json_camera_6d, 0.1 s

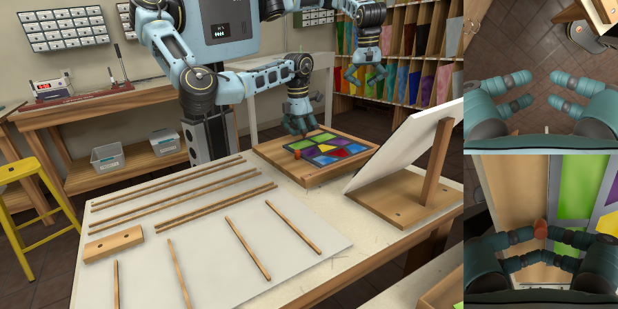R 216 -56 815, 13 89 43, 41 35 -84, 8, tips 19 -12 107, 19 12 107, -19 5 107, -19 -5 106. L 453 -229 871, 12 89 43, -93 -5 37, 20, tips 19 18 109, 19 -18 109, -19 -18 109, -19 18 109. Base. Camera 1211, -13 -89 -43
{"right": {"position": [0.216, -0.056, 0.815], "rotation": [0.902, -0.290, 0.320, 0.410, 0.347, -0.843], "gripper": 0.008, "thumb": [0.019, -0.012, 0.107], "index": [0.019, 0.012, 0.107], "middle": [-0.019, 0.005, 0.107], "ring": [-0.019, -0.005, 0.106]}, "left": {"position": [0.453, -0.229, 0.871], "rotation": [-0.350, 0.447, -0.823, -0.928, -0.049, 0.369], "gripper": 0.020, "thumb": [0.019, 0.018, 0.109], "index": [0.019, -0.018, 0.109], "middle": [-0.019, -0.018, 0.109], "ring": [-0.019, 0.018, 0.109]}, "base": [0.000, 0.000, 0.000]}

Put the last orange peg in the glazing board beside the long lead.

{"right": {"position": [0.214, -0.056, 0.813], "rotation": [0.903, -0.286, 0.321, 0.410, 0.347, -0.843], "gripper": 0.000, "thumb": [0.019, 0.001, 0.097], "index": [0.019, -0.008, 0.088], "middle": [-0.019, -0.013, 0.089], "ring": [-0.019, 0.013, 0.088]}, "left": {"position": [0.453, -0.229, 0.871], "rotation": [-0.350, 0.447, -0.823, -0.928, -0.049, 0.368], "gripper": 0.020, "thumb": [0.019, 0.018, 0.109], "index": [0.019, -0.018, 0.109], "middle": [-0.019, -0.018, 0.109], "ring": [-0.019, 0.018, 0.109]}, "base": [0.000, 0.000, 0.000]}
